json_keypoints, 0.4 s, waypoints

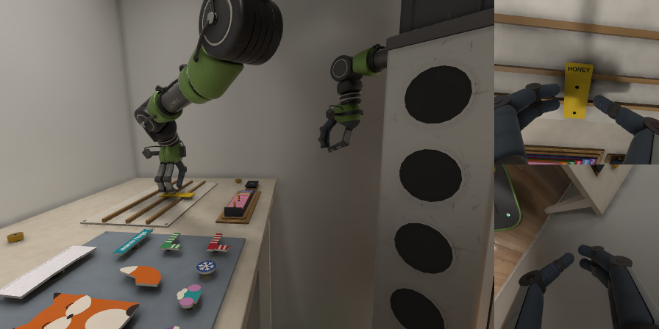R 277 -224 133, 53 0 -85, 85 0 53, 6, tips 0 -13 146, 12 11 147, -12 11 147. L 481 227 23, 0 0 -100, 70 -71 0, 43, tips 0 31 129, 12 -30 131, -12 -30 131. Base. Camera -231 466 218, 80 -57 -17, -58 -81 -3
{"right": {"points": [213.2, -224.2, 234.9, 266.0, -224.2, 126.3, 288.4, -224.2, 140.4], "thumb": [0.0, -12.5, 145.7], "index": [11.5, 11.0, 146.8], "middle": [-11.5, 11.0, 146.8]}, "left": {"points": [481.8, 227.3, 143.2, 503.6, 204.2, 23.2, 459.0, 249.3, 23.2], "thumb": [0.0, 30.7, 129.4], "index": [11.5, -29.8, 131.2], "middle": [-11.5, -29.8, 131.1]}, "base": [0.0, 0.0, 0.000]}

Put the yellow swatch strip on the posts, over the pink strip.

{"right": {"points": [213.3, -224.3, 234.8, 266.3, -224.2, 126.4, 288.3, -224.2, 140.3], "thumb": [0.0, -12.8, 145.8], "index": [11.5, 10.2, 145.9], "middle": [-11.5, 10.2, 145.9]}, "left": {"points": [483.2, 227.2, 129.1, 502.1, 207.2, 9.1, 463.5, 246.3, 9.1], "thumb": [0.0, 26.2, 129.4], "index": [11.5, -24.8, 130.2], "middle": [-11.5, -24.8, 130.1]}, "base": [0.0, -0.1, 0.000]}
